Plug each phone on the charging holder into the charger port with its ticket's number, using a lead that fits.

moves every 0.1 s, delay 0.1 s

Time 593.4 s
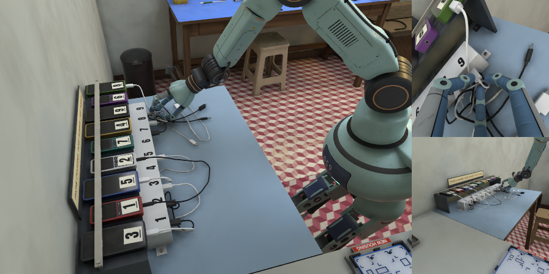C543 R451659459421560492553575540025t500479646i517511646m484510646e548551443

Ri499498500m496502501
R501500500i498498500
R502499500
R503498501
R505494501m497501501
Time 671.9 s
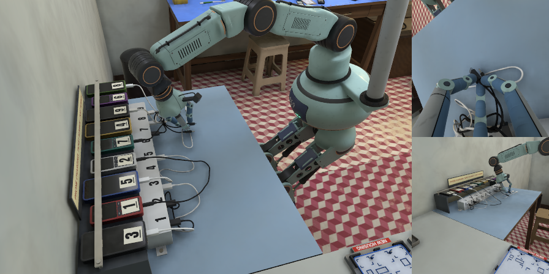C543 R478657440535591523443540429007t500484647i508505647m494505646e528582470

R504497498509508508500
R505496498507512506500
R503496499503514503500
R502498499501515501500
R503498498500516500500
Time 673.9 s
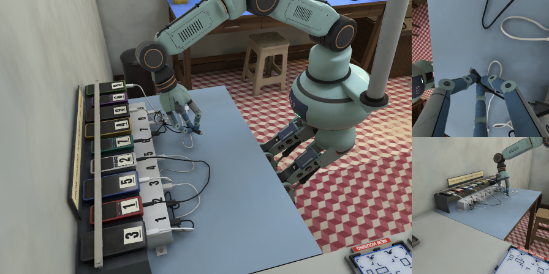C543 R482654432540591490411541522007t500484647i508505647m494505646e530570477

R499500494500515500500
R500500496500509501500
hold
hold
hold
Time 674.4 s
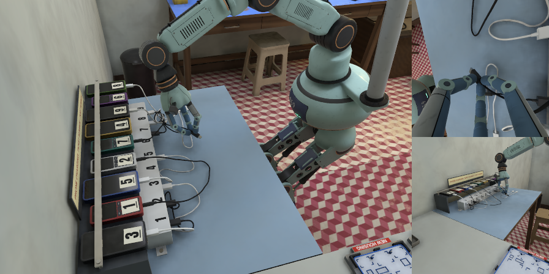C543 R482654429537592484416540536007t500484647i508505647m494505646e531567478

R499500497500507499500
R499500494499514499500
R499500494499517499500
R499500494500517500500
R499501494500517500500
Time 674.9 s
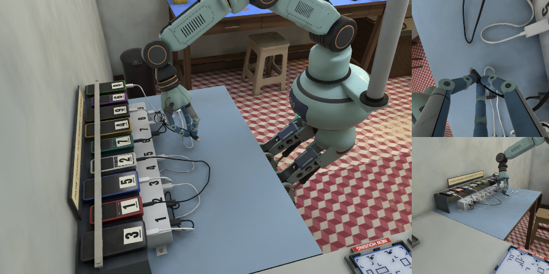C543 R481654427534591476425542552007t500484647i508505647m494505646e531566479

R499500494499516499500
R499500494499516499500
R499500494499517500500
R499500495499517500500
R498500495499516499500
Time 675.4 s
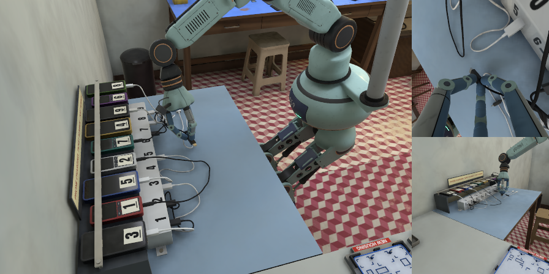C543 R481655423526590466445543572007t500484647i508505647m494505646e533561481

R498501496499516499500
R498501496499517500500
R498500496499517500500
R497500496498516499500
R497501497498516499500
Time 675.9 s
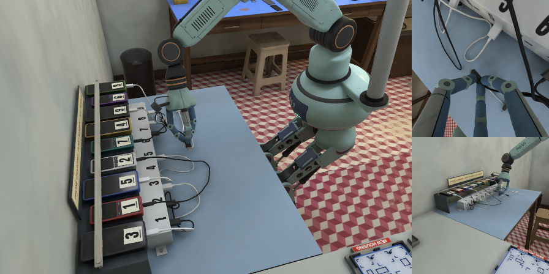C543 R479655421515589457470545584007t500484647i508505647m494505646e536557483

R497502498498516500500
R497501498498516500500
R497500499498517500500
R497501499498516500500
R497501499497516500500
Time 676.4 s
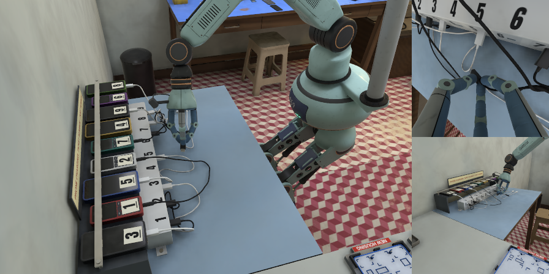C543 R477655419502587451497549587007t500484647i508505647m494505646e539553484

R497501499497516501500
R497501500498515501500
R498500500499510500500
hold
hold
